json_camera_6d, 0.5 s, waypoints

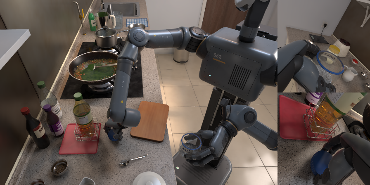R -122 212 987, 1 74 67, -77 -42 48, 57, tips 16 10 123, 27 83 124, 6 84 124, -14 42 57. L 173 192 680, -87 28 40, 13 -65 75, 61, tips 16 -6 123, 27 -83 125, 6 -85 125, -14 -43 56. Camera 835, -1 -75 -66
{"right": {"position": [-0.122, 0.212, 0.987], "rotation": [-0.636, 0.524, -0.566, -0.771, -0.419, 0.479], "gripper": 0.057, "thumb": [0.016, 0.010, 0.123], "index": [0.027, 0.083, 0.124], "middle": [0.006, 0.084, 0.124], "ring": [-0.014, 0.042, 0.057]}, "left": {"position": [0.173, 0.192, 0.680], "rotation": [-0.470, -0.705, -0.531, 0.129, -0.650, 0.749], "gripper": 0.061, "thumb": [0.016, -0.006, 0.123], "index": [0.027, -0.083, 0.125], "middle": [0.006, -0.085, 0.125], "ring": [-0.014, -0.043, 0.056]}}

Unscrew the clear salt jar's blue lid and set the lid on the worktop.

{"right": {"position": [-0.122, 0.216, 0.990], "rotation": [-0.635, 0.524, -0.568, -0.772, -0.418, 0.479], "gripper": 0.043, "thumb": [0.019, 0.048, 0.115], "index": [0.026, 0.065, 0.122], "middle": [0.006, 0.064, 0.120], "ring": [-0.013, 0.042, 0.057]}, "left": {"position": [0.173, 0.192, 0.681], "rotation": [-0.470, -0.703, -0.534, 0.120, -0.650, 0.750], "gripper": 0.047, "thumb": [0.021, -0.042, 0.118], "index": [0.026, -0.064, 0.122], "middle": [0.006, -0.066, 0.121], "ring": [-0.013, -0.043, 0.056]}}
